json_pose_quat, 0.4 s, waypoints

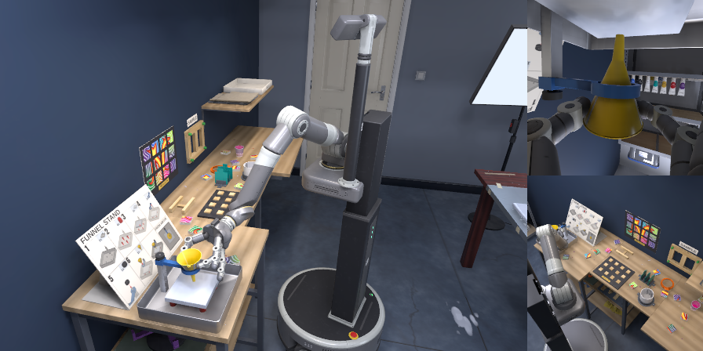R 267 791 165, 8 97 -24, -100 8 -1, 61, tips 0 -45 176, 30 115 165, 0 40 178, -30 110 169. Base. Camera -435 1513 951, 46 -78 -43, -86 -51 1
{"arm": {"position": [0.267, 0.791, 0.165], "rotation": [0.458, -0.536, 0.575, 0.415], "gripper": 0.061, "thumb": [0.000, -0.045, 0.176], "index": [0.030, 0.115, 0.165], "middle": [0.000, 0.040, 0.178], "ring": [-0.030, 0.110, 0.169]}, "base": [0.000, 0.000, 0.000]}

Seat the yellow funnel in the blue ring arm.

{"arm": {"position": [0.267, 0.789, 0.165], "rotation": [0.481, -0.514, 0.557, 0.441], "gripper": 0.046, "thumb": [0.000, -0.036, 0.175], "index": [0.030, 0.102, 0.173], "middle": [0.000, 0.028, 0.176], "ring": [-0.030, 0.108, 0.170]}}
